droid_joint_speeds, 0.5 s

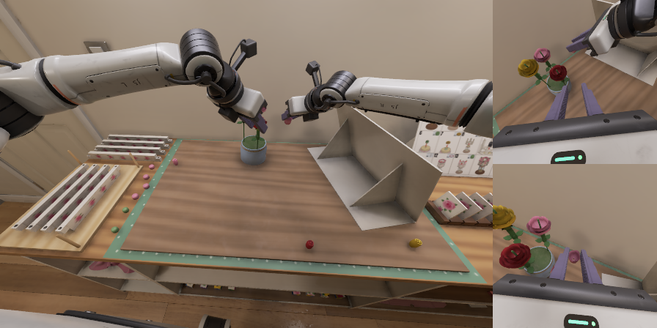R joints 103 20 -111 69 -103 36 40, 749 -63 217, 71 29 -64, 38 -93 0, 28. L joints 101 34 -88 102 -105 65 43, 585 44 261, 56 -32 -76, -50 -86 -1, 34. Torso joints 307. Base. Camera 151 12 520, 71 11 -69, 15 -99 0

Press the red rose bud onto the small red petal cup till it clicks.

[0.13, -0.37, 0.28, -0.54, 0.48, 0.31, -0.59, 0.84, -0.21, 0.02, -0.07, 0.44, -0.12, -0.26, -0.16, 0.73, -0.002, 0.000, 0.000, 0.000]
